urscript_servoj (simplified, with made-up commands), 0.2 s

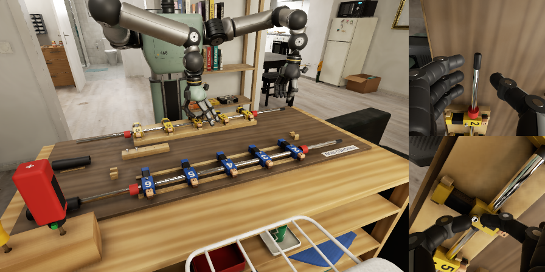R joints 108 11 -110 108 -68 11 147, 445 1 58, 1 1 -100, 77 64 1, 9, tips 0 -15 129, 23 91 138, 0 11 131, -23 91 138. L joints 128 71 -128 106 -83 15 -59, 461 435 109, 0 -8 -100, 100 -2 0, 34, tips 0 27 145, 23 -25 146, 0 -25 147, -23 -25 146. Torso joints 672. Base. Camera 1250 -247 424, -83 29 -47, 34 94 -2
right: servoj([1.8781, 0.1851, -1.9209, 1.8866, -1.1938, 0.1889, 2.5633])
right: rq_move(236)
right: set_thumb([0.000, -0.015, 0.129])
right: set_index([0.023, 0.091, 0.138])
right: set_middle([0.000, 0.011, 0.131])
right: set_ring([-0.023, 0.091, 0.138])
left: servoj([2.2405, 1.2320, -2.2416, 1.8451, -1.4449, 0.2542, -1.0292])
left: rq_move(187)
left: set_thumb([0.000, 0.027, 0.145])
left: set_index([0.023, -0.025, 0.146])
left: set_middle([0.000, -0.025, 0.147])
left: set_ring([-0.023, -0.025, 0.146])
set_torso([0.672])
set_base([0.000, 0.000, 0.0000])

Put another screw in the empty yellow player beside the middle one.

right: servoj([1.8881, 0.1877, -1.9124, 1.8883, -1.2008, 0.2007, 2.5637])
right: rq_move(217)
right: set_thumb([0.000, -0.020, 0.129])
right: set_index([0.023, 0.098, 0.133])
right: set_middle([0.000, 0.017, 0.131])
right: set_ring([-0.023, 0.098, 0.133])
left: rq_move(186)
left: set_middle([0.000, -0.026, 0.147])
left: set_ring([-0.023, -0.026, 0.146])
set_base([0.000, 0.000, 0.0001])
